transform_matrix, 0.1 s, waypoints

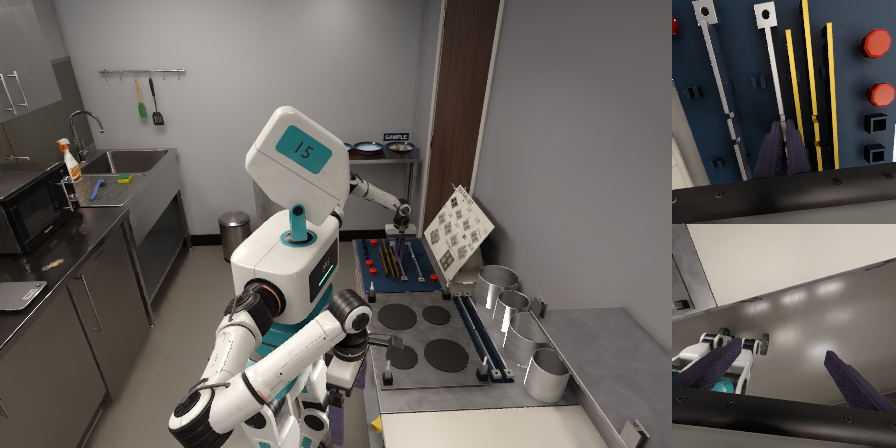R 329 -330 311, 0 0 -100, 0 -100 0, 128. L 214 713 18, -1 0 -100, -92 -39 1, 8. Base. Camera 506 -867 1046, -31 82 -47, 94 35 -1
right matrix: 1.000 0.000 0.001 0.329 0.000 -1.000 0.002 -0.330 0.001 -0.002 -1.000 0.311; gripper: 0.128
left matrix: 0.391 -0.920 -0.008 0.214 -0.920 -0.391 0.003 0.713 -0.006 0.006 -1.000 0.018; gripper: 0.008
base: 0.000 0.000 0.000

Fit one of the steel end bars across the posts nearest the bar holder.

right matrix: 1.000 0.000 0.001 0.329 0.000 -1.000 0.002 -0.331 0.001 -0.002 -1.000 0.311
left matrix: 0.385 -0.923 -0.009 0.214 -0.923 -0.385 0.001 0.713 -0.005 0.007 -1.000 0.018; gripper: 0.000
